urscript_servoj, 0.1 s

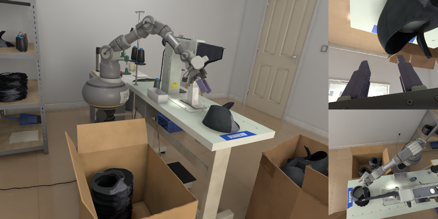R joints 5 50 -19 76 0 11 3, 745 -246 956, 63 -38 -68, 32 92 -22, 49. Torso joints 63. Camera 836 -1459 1250, -24 91 -34, 95 28 10
servoj([0.0822, 0.8652, -0.3291, 1.3198, -0.0020, 0.1876, 0.0439])
rq_move(122)
set_torso([0.063])

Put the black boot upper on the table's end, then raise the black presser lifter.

servoj([0.3517, 0.6589, 0.0716, 1.5865, -0.0785, 0.0628, -0.1920])
